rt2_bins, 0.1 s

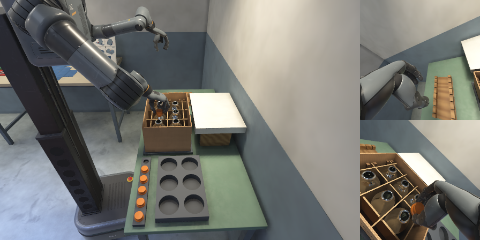R 404 -15 256, 0 0 -100, 100 8 0, 28, tips 16 23 123, 25 67 124, 6 68 124, -14 42 57. L 479 401 453, 1 0 -100, -90 -43 -1, 44, tips 17 -16 124, 26 -77 124, 6 -77 125, -13 -40 66. Base. Camera 332 -850 832, 17 77 -61, 98 -21 1

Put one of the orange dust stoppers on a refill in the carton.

0 141 146 128 129 127 138 220 128 128 128 128 128 128 128 128 128 128 128 128 128 128 128 128 128 128 136 128 128 128 128 128 128 128 128 128 128 128 128 128 128 128
